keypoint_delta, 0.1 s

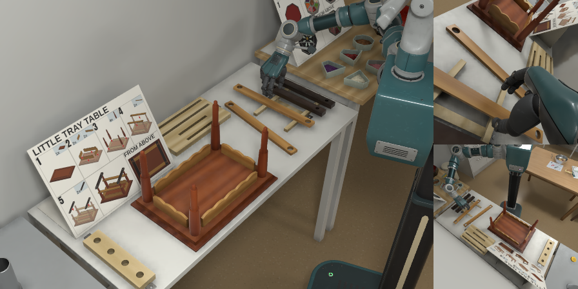R 220 1220 1682, 1 100 0, -66 0 -75, 54, tips 15 12 124, 24 81 126, 6 81 125, -10 40 66, -21 39 60. Base. Camera 1308, 0 66 75, 100 -1 0

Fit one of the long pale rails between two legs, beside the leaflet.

R500516500502500504497501497t500500500i500500500m500500500r499500500l501500500 B500500500
